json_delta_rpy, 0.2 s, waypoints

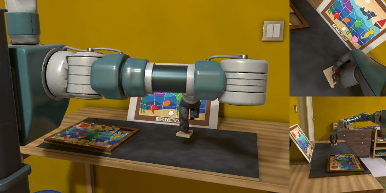R 468 -320 75, -2 -1 -100, 96 27 -2, 5, tips 15 35 124, 24 53 125, 6 57 125, -10 42 56, -22 41 52. Base. Camera -539 -505 432, 92 31 -23, 31 -95 -2

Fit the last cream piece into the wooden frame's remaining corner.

{"arm": {"position": {"x": 22.0, "y": 130.0, "z": 1.0}, "rotation": {"roll": 0.0, "pitch": -0.5, "yaw": -38.9}, "grip": 0.00, "thumb": {"thumb_x": 1.0, "thumb_y": 9.9, "thumb_z": -3.1}, "index": {"index_x": -0.8, "index_y": -4.6, "index_z": -1.9}, "middle": {"middle_x": -0.2, "middle_y": -4.9, "middle_z": -2.1}, "ring": {"ring_x": 0.0, "ring_y": 2.0, "ring_z": -0.9}, "little": {"little_x": 0.2, "little_y": 0.5, "little_z": -0.4}}, "base": {"forward": 0.1, "left": 0.5, "turn_left": 0.0}}
